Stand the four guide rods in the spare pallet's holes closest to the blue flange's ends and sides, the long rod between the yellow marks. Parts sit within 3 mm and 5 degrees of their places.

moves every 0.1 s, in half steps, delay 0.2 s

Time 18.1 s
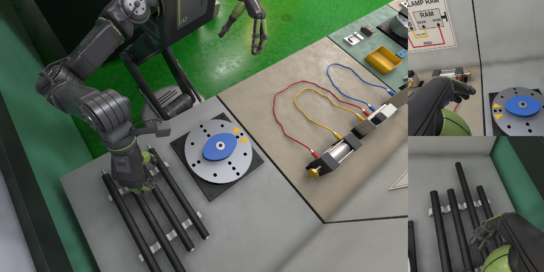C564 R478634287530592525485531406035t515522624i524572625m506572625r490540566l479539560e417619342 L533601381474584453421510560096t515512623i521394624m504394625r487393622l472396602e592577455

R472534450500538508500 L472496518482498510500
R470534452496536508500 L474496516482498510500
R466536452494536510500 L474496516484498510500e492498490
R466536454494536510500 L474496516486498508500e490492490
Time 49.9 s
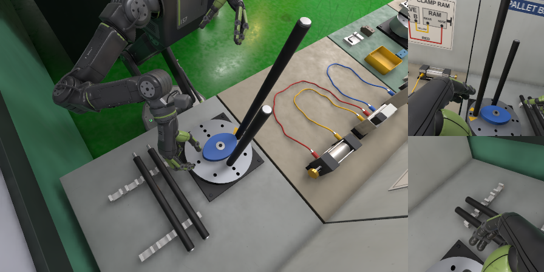C564 R504638300568572488453531418036t515521624i524572625m506572625r490540566l479539559e419632345 L521599387465565432417512554096t515512623i521394624m504394625r487393622l472396602e590578451

R458532450516516530500
R457532448516516528500e524480484
R460534450514516528500e522470482
R462536452512516528500e526480484
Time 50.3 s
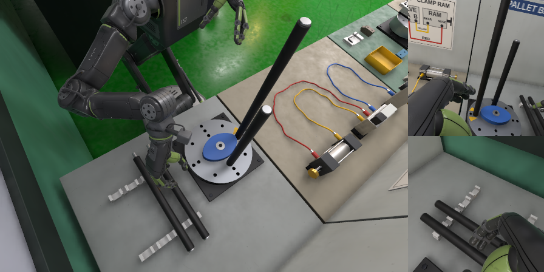C564 R495645290552585490438529427036t515521624i524572625m506572625r490540566l479539559e423631342 L521599387465565432417512554096t515512623i521394624m504394625r487393622l472396602e590577451

R468534462512514524500e530490486
R478528476508512518500e522490490
R488518490504508512500e512490494
R494506498
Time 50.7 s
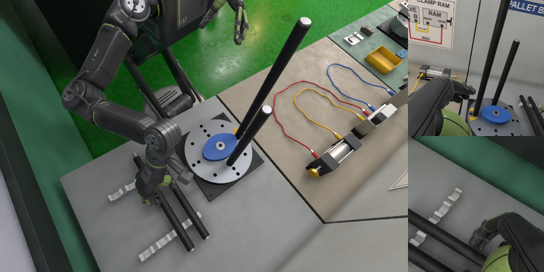C564 R486655279532595496424523439036t515521624i524572625m506572625r490540566l479539559e430626338 L521599387465565432417512554096t515512623i521394624m504394625r487393622l472396602e590577451

hold
hold
hold
R502512500508500506500
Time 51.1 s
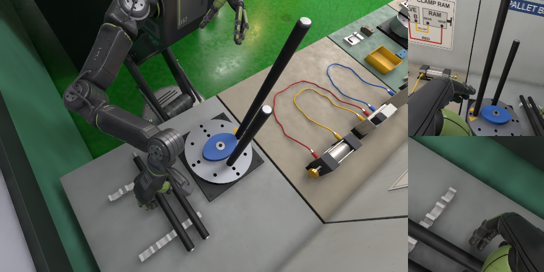C564 R485657278528596496422521441036t515521624i524572625m506572625r490540566l479539559e430625338 L521599387465565432417512554096t515512623i521394624m504394625r487393622l472396602e590577451

R502528498518500512500e532496490
R502538498518500514500e534496490
R500540500512500510500
R500536502506500506500
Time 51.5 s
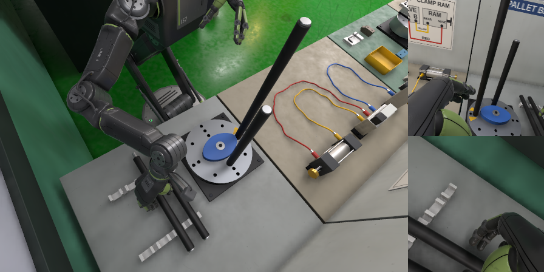C564 R485661277522597505421521443036t515521624i524572625m506572625r490540566l479539559e436625336 L521599387465565432417512554096t515512623i521394624m504394625r487393622l472396602e590577451

R498526504
R498512504
hold
hold
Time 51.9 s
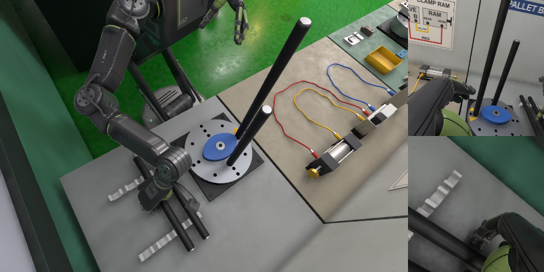C564 R485669277519598509420520444036t515521624i524572625m506572625r490540566l479539559e437626336 L521599387465565432417512554096t515512623i521394624m504394625r487393622l472396602e590577451

Rt500504500i500495500m501495500
hold
Rt500504500i500495500m500495500
Rt500503500i500495500m500495500
Rt500503500i500495500m500495500
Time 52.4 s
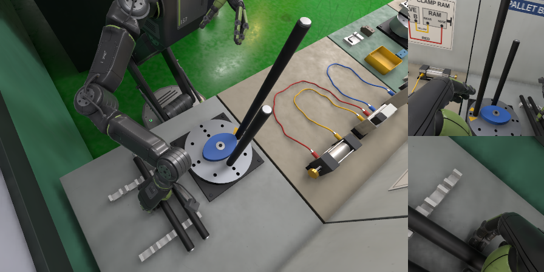C564 R485669277519598509420520444029t515524624i524568625m507568625r490540566l479539559e437626336 L521599387465565432417512554096t515512623i521394624m504394625r487393622l472396602e590577451

Rt500503500i500499500m500497500
Rt500504501i500501500m500501500
Rt500504499i499497499m500497499
Rt501512497i499491498m499492497r500500498l500501498
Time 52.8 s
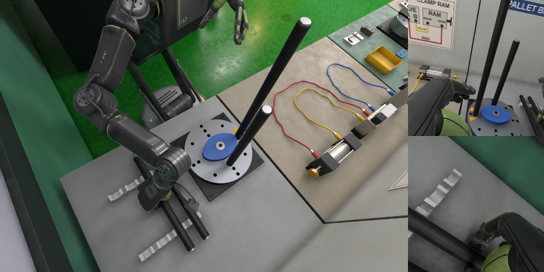C564 R485669277519598509420520444023t515527624i524565626m507564626r490540566l479539559e437626336 L521599387465565432417512554096t515512623i521394624m504394625r487393622l472396602e590577451

Rt502520493i498486496m499486495r500500497l501500497
Rt502521493m499487495l501500497
R500494504t502523492i498487496m500487495r500500497l501500497
R500488504r500500497
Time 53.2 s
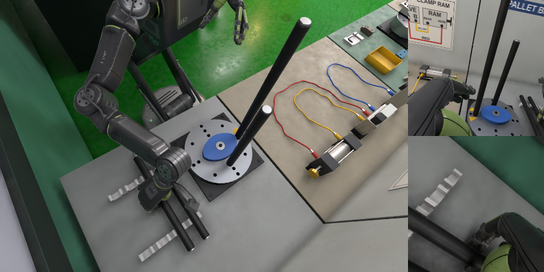C564 R485669277519598509420520444019t515529624i524563625m506563625r490540563l479539557e437627336 L521599387465565433417512554096t515512623i521394624m504394625r487393622l472396602e590577451

R500472502l500500498
R500454502r499500497l500500498
R500444504494500496500e488472496
R498444506488500492500r500501497l500501498
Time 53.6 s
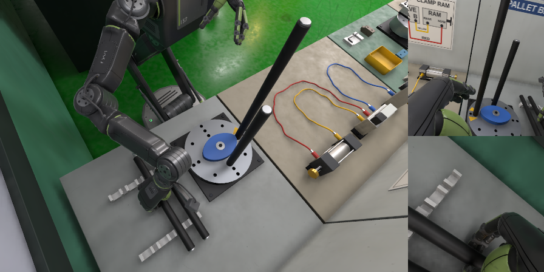C564 R485666277519598509420520444019t515529624i524563625m507563626r491540560l479539555e437625336 L521599387465565433417512554096t515512623i521394624m504394625r487393622l472396602e590577451

R496462504
R498484502
R502494502500500498500m498487494r499501499l500501499
hold
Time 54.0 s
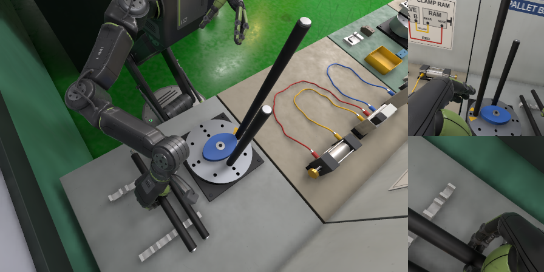C564 R484658277522597504421520443019t515529624i524563625m507563626r490541557l479540552e434621336 L521599387465565432417512554096t515512623i521394624m504394625r487393622l472396602e590577451

R500492504
R500480508498496494500r500501499l500501499
R502468512494492488500
R504460518492488482500
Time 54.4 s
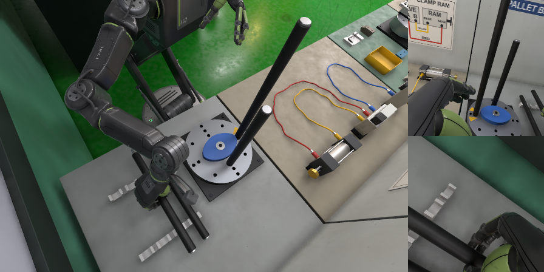C564 R485658277523597504421521442019t515529624i523563626m506563626r490541557l478541551e433621336 L521599387465565433417512554096t515512623i521394624m504394625r487393622l472396602e590577451

R508454526492486476500
R514446534492482474500
R518444542490480472500
R520446546490480470500
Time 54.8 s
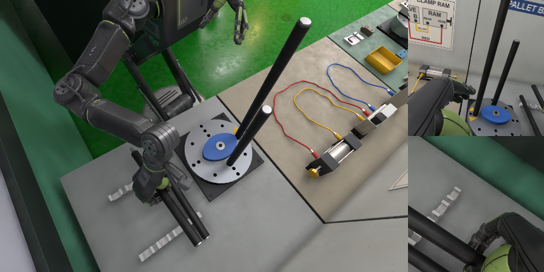C564 R487649281537593501431528434019t515529624i523563625m506563626r490542556l478542551e423618339 L521599387465565433417512554096t515512623i521394624m504394625r487393622l472396602e590577451

R520450548490480470500
R520450546490480468500
R520452544490480468500
R520456544490480470500
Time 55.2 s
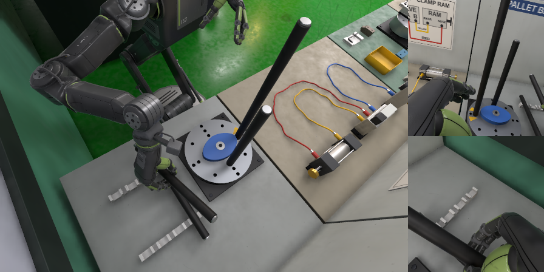C564 R492638291557582501449536422019t515529624i523563625m506563626r490542556l478542551e410612345 L521599387465565432417512554096t515512623i521394624m504394625r487393622l472396602e590577451

R520458546490480470500
R522460544490480468500
R522462544490480468500
R522462544490480470500
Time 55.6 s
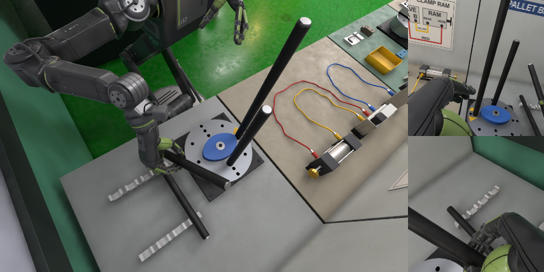C564 R497631299572570504468538413019t514529624i523563625m506563626r490542556l478542551e402605351 L521599387465565433417512554096t515512623i521394624m504394625r487393622l472396602e590577451

R522464542488480470500
R522466540488482468500
R524470542490480468500
R526470542490480470500
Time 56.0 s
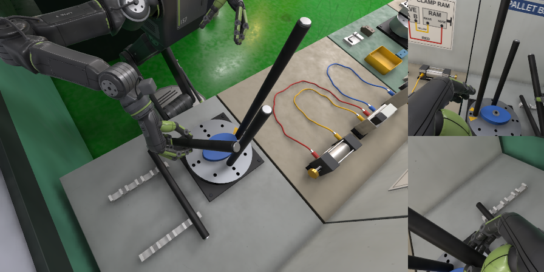C564 R503622310586550512493535406019t514529624i523563625m506563626r490542556l478542551e394595360 L521599387465565432417512554096t515512623i521394624m504394625r487393622l472396602e590578451

R526472542488482470500
R526474544488480470500
R528476544490480470500
R530478542490480470500
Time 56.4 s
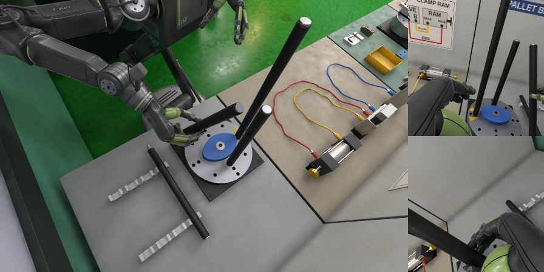C564 R509616319593530522514526404019t514529624i523563625m505563626r490542556l478542551e392593363 L521599387465565432417512554096t515512623i521394624m504394625r487393622l472396602e590578451

R530480542490480470500
R524486536490484476500
R518492530492488482500e502546490
R516494526494490484500e502550490
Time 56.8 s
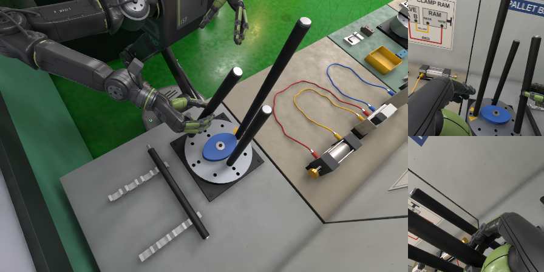C564 R514612327594514533531515406019t513529624i523562625m505563626r490542556l478542551e392596362 L521599387465565432417512554096t515512623i521394624m504394625r487393622l472396602e590578451

R516496524496492486500e506546490 Le498500496
R514500520496492488500e508540492 Le498500496
R514504520496492488500e508536492 Le498500496
R512508516496494492500
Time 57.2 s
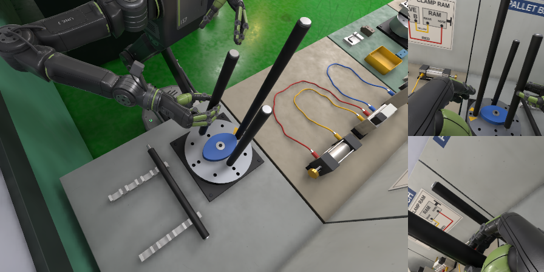C564 R518611333592503540540506408019t513529624i523562625m505563626r490542556l478542551e393608359 L521599387465565432417512554096t515512623i521394624m504394625r487393622l472396602e590578451

R508514514498496494500t505523492r500501500
R506512510498498496500
hold
hold
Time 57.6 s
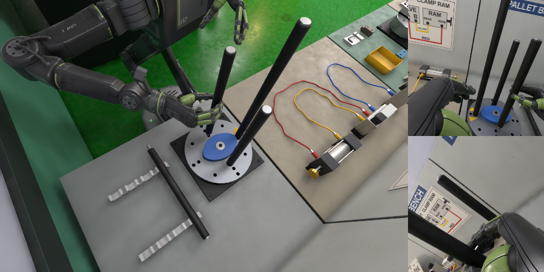C564 R520613335590499544544501410019t513529624i523562625m505563626r490542556l478542551e395612358 L521599387465565432417512554096t515512623i521394624m504394625r487393622l472396602e590578451

hold
hold
hold
R502496506
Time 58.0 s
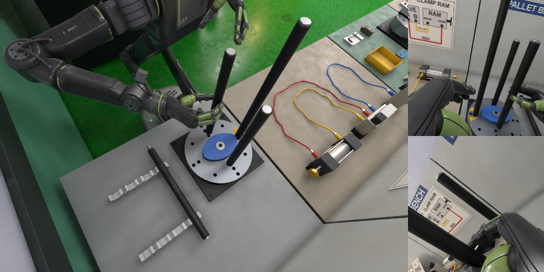C564 R520614335590498544544500410019t514529624i523562625m505563625r490543556l478542551e395613358 L521599387465565432417512554096t515512623i521394624m504394625r487393622l472396602e590578451

hold
hold
R502498504
R504506504
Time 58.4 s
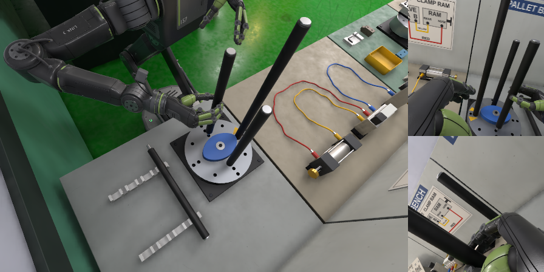C564 R520614335590498544544500410019t514529624i523562625m505563625r490543556l478542551e395614358 L521599387465565432417512554096t515512623i521394624m504394625r487393622l472396602e590578451

R506516504
R504520504
R502518504e502494496
R500510504
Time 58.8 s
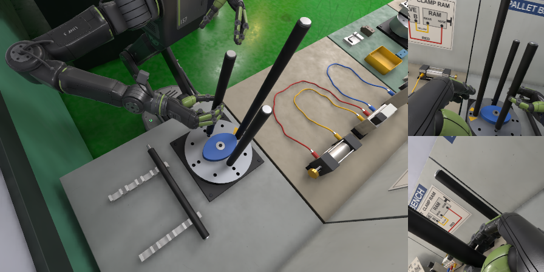C564 R521617335590498544544500410019t514529624i523562625m505563625r490543556l478542551e396615358 L521599387465565432417512554096t515512623i521394624m504394625r487393622l472396602e590578451

hold
hold
R500500496504500500500
R500508490508500498500
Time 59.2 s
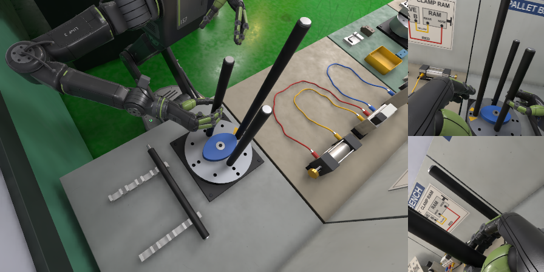C564 R521619335590498544544500410019t514529624i523562625m505563625r490543556l478542551e396614357 L521599387465565432417512554096t515512623i521394624m504394625r487393622l472396602e590578451

R502514494
R502512502502500500500
R500506504
hold
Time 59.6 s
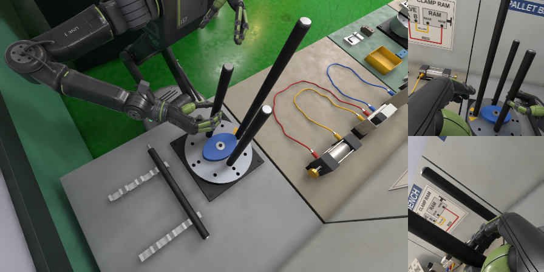C564 R521622333590496544544503410019t514529624i523562625m505563625r490543556l478542551e397613356 L521599387465565432417512554096t515512623i521394624m504394625r487393622l472396602e590578451

hold
hold
hold
hold
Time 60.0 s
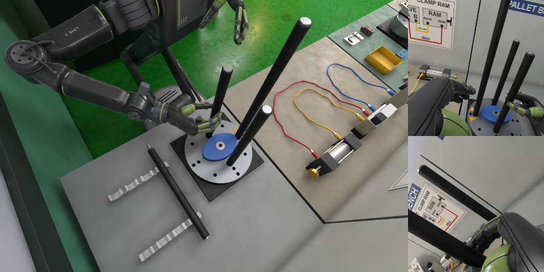C564 R521623333590496544544504410019t514529624i523562625m506563625r490543556l478542551e397613356 L521599387465565432417512554096t515512623i521394624m504394625r487393622l472396602e590578451

R502498504t503512497i499494498m500494498
Rt499500500i500499500m500499500
Rt500498500i500502500m500502500
Rt500496500i500504500m500504500
Rt501494500i500509500m500509500r500499502l500499501
Rt501494500i500508500m500508500r500500504l501497503
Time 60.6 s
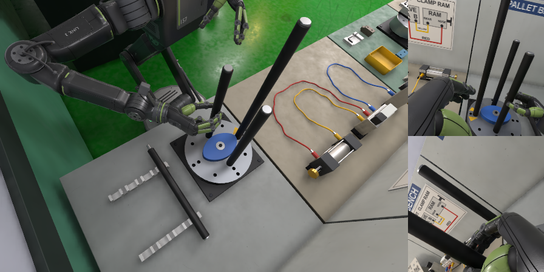C564 R521623334590496544544504410023t514526624i523564626m506564626r490543556l478542551e397613356 L521599387465565432417512554096t515512623i521394624m504394625r487393622l472396602e590578451

Rt501497500m500505500r500499503l500499504
Rt501500500r500498506l500499503
R490500498500500502500r500498505l501499505
R472502488502502504500r500499505e482494518
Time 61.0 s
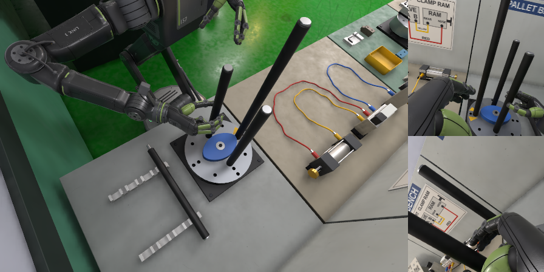C564 R521623333590496544544504410037t515521624i523572625m506572626r490542560l478540554e397613356 L521599387465565432417512554096t515512623i521394624m504394625r487393622l472396602e590578451

R462506478504508512500r500500502l501500504e472484526
R462510472508514520500r500500502l500500502
R470512472508516524500
R480512474508518526500
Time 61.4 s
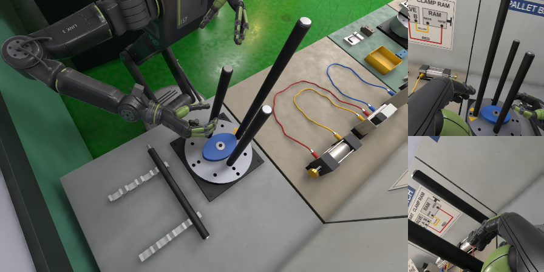C564 R515624329592501540540509409036t515522624i523572625m506572626r490540565l479539559e392610361 L521599387465565433417512554096t515512623i521394624m504394625r487393622l472396602e590578451

R490514476510520528500
R496514478510520528500
R496514478510520528500
R494514476510520528500
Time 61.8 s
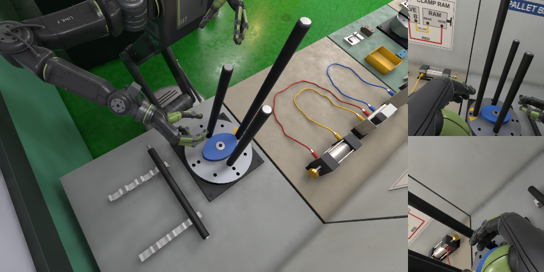C564 R511628323595517527523522405036t515522624i523572625m506572626r490540566l479539560e392602362 L521599387465565432417512554096t515512623i521394624m504394625r487393622l472396602e590578451

R494516476510518528500
R492518474510518530500
R492518472510520530500
R492516472510520530500
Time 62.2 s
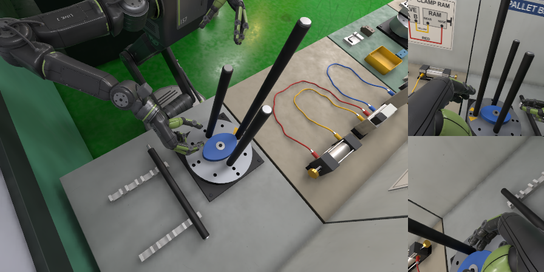C564 R509633316592536516503533406036t515522624i523572625m506572626r490540566l479539560e394601359 L521599387465565432417512554096t515512623i521394624m504394625r487393622l472396602e590578451

R492516472510520528500
R490518470510520528500
R488518470510518530500
R488516470510518530500
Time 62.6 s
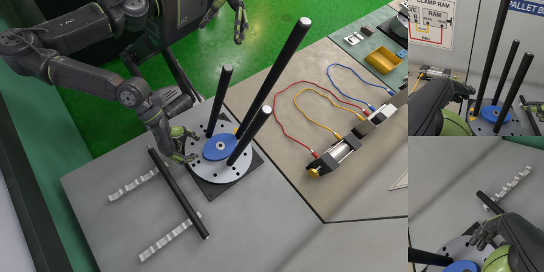C564 R507638309584554506481539410036t515522624i523572625m506572626r490540566l479539560e400604353 L521599387465565432417512554096t515512623i521394624m504394625r487393622l472396602e590578451

R490518470510520530500
R490518468508520530500
R488518468508520530500
R488518466510520528500
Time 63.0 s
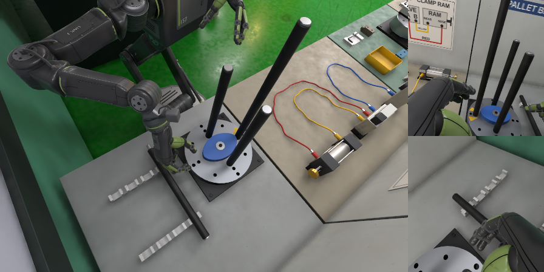C564 R504643302570571500460540417036t515522624i523572625m506572626r490540566l479539560e409609345 L521599387465565432417512554096t515512623i521394624m504394625r487393622l472396602e590578451

R488518466510520528500
R486518466510520530500
R486520466510518530500
R488524468508518528500
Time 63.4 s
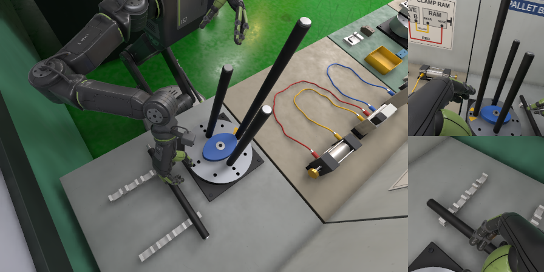C564 R501648294555583498442536427036t515522624i523572625m506572626r490540566l479539560e418612341 L521599387465565432417512554096t515512623i521394624m504394625r487393622l472396602e590578451

R490528476506516524500
R492526484504512520500
R494516492504508514500
R498506500
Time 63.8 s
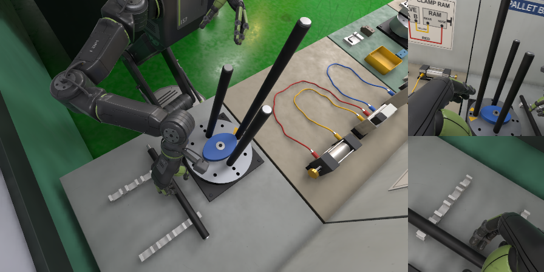C564 R497655287535594498426526439036t515522624i523572625m506572626r490540566l479539560e432615336 L521599387465565432417512554096t515512623i521394624m504394625r487393622l472396602e590578451

hold
hold
hold
hold
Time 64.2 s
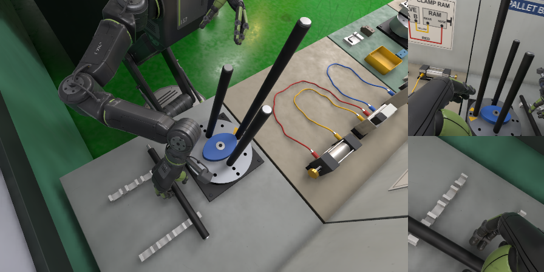C564 R496657286531595499423524441036t515522624i523572625m506572626r490540566l479539560e433615335 L521599387465565432417512554096t515512623i521394624m504394625r487393622l472396602e590578451

R500496502
R498496500
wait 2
R500498502
hold
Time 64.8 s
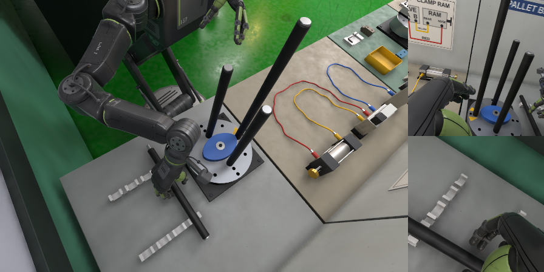C564 R496657285531595499423524441036t515522624i523572625m506572626r490540566l479539560e433615335 L521599387465565432417512554096t515512623i521394624m504394625r487393622l472396602e590578451

hold
R500510502506502506500e514496496
R500526502514502512500
R500536500516500512500
R500542500514500510500
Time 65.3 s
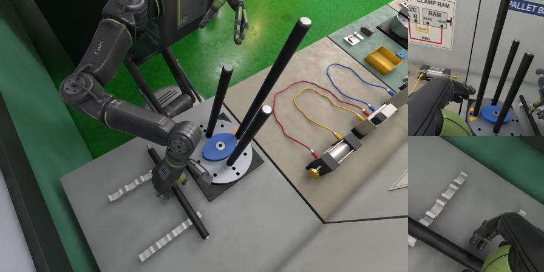C564 R496659285528596502422524442036t515522624i523572625m506572626r490540566l479539560e434615335 L521599387465565432417512554096t515512623i521394624m504394625r487393622l472396602e590578451

R500536502508500506500
R500526504
R498512504
R498502504500500500500
